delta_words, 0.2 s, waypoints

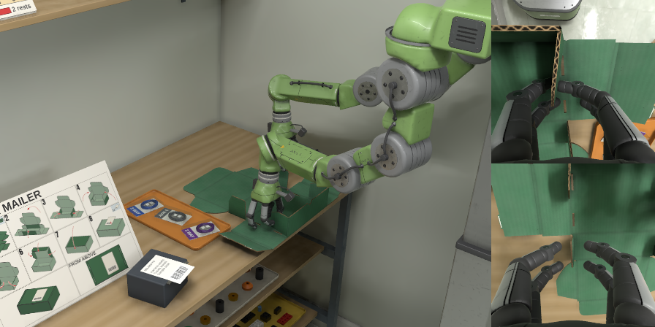R 148 999 1869, 8 99 -12, -61 -5 -79, 33, tips 18 -24 146, 18 24 146, -18 25 146, -18 -24 146. L 81 1071 1618, -5 100 -7, -63 -8 -78, 0, tips 19 -16 131, 18 -31 147, -18 -29 146, -18 19 146. Base. Camera 1091, 1 47 88, 100 -3 0

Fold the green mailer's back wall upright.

R down 1 away 1 tipaway 0 close 1t500501500i500500500m500500500r500500500 L right 2 down 9 near 2 tipnear 1 tipleft 1t500487484i500512500m500500500r500501501 B500500500
